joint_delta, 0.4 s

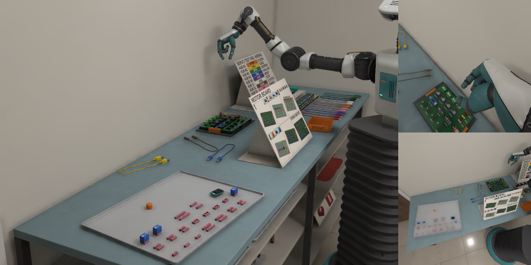R joints 84 61 52 45 -105 1, 439 -679 340, 14 35 -93, 89 -46 -3, 8, tips 15 30 125, 15 64 125, 6 44 74, -10 40 66, -21 40 59. Torso joints 280. Base. Camera 1541 1341 722, -41 -86 -31, -90 43 0

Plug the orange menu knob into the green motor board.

R551481462470488455499t500500500i500500500m500500500r500500500l500500500 B500500500
